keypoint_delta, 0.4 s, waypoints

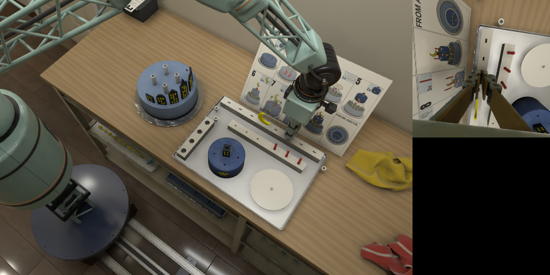R 263 973 539, 0 100 0, -59 0 -81, 4. Base. Camera 1044, -2 88 47, 100 3 0

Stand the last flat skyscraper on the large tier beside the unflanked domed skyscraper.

R496441503502500504498500496 B500500500
